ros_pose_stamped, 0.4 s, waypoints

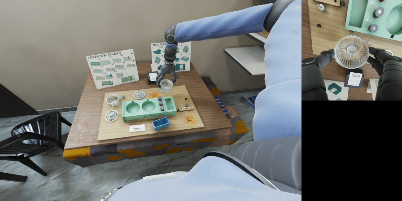R 750 -353 978, 1 0 -100, 3 100 0, 93, tips 0 -60 177, 15 56 178, -15 56 178. Base. Head -18 50. Camera 131 -31 1588, 61 -19 -77, -30 -95 0
pose: {position: {x: 0.7496, y: -0.3530, z: 0.9782}, orientation: {x: 0.016, y: 1.000, z: -0.001, w: 0.004}}
gripper: {position: 0.0932}
thumb: {thumb_x: 0.0000, thumb_y: -0.0599, thumb_z: 0.1770}
index: {index_x: 0.0152, index_y: 0.0560, index_z: 0.1780}
middle: {middle_x: -0.0152, middle_y: 0.0556, middle_z: 0.1779}
base: {forward: 0.0000, left: 0.0000, turn_left: 0.000}
head: {pan: -0.307, tilt: 0.867}

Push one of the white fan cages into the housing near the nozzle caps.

pose: {position: {x: 0.6940, y: -0.2595, z: 0.9843}, orientation: {x: -0.219, y: 0.976, z: -0.001, w: 0.001}}
gripper: {position: 0.0791}
thumb: {thumb_x: 0.0000, thumb_y: -0.0437, thumb_z: 0.1762}
index: {index_x: 0.0152, index_y: 0.0428, index_z: 0.1772}
middle: {middle_x: -0.0152, middle_y: 0.0423, middle_z: 0.1771}
base: {forward: 0.0000, left: 0.0001, turn_left: 0.000}
head: {pan: -0.309, tilt: 0.867}
